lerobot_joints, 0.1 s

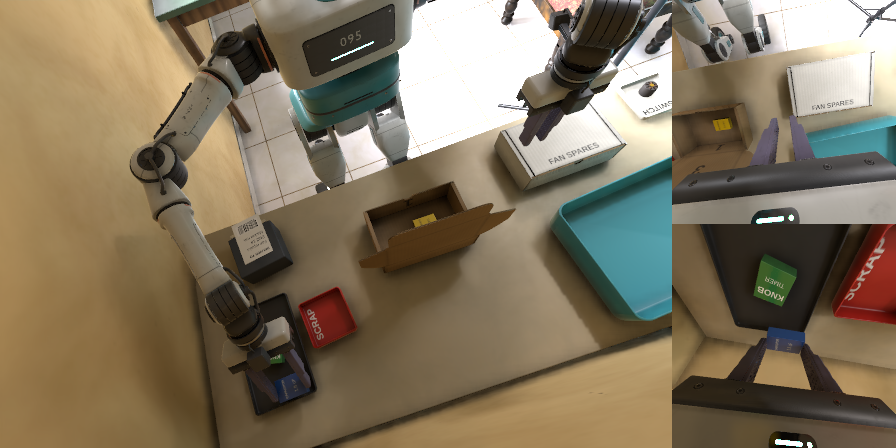R joints 97 47 -109 62 -91 44 -162, 725 -405 69, 62 1 -79, -1 100 0, 64. L joints 128 44 -114 92 117 -94 38, 470 255 205, -1 0 -100, 7 100 0, 22. Torso joints 292. Base. Camera 753 -166 846, -39 -2 -92, 35 92 -17
{"right_j1.pos": 97.1, "right_j2.pos": 47.3, "right_j3.pos": -108.5, "right_j4.pos": 62.3, "right_j5.pos": -90.8, "right_j6.pos": 43.8, "right_j7.pos": -161.8, "right_grip.pos": 50, "left_j1.pos": 127.9, "left_j2.pos": 44.3, "left_j3.pos": -113.5, "left_j4.pos": 91.6, "left_j5.pos": 116.7, "left_j6.pos": -94.0, "left_j7.pos": 38.4, "left_grip.pos": 17, "t1.pos": 292.4, "forward.pos": 0.0, "left.pos": 0.0, "turn_left.pos": 0.0}

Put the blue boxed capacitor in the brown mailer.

{"right_j1.pos": 97.4, "right_j2.pos": 47.4, "right_j3.pos": -108.5, "right_j4.pos": 62.4, "right_j5.pos": -90.8, "right_j6.pos": 44.1, "right_j7.pos": -161.8, "right_grip.pos": 48, "left_j1.pos": 127.9, "left_j2.pos": 44.3, "left_j3.pos": -113.5, "left_j4.pos": 91.6, "left_j5.pos": 116.7, "left_j6.pos": -94.0, "left_j7.pos": 38.4, "left_grip.pos": 17, "t1.pos": 292.3, "forward.pos": 0.0, "left.pos": 0.0, "turn_left.pos": 0.0}
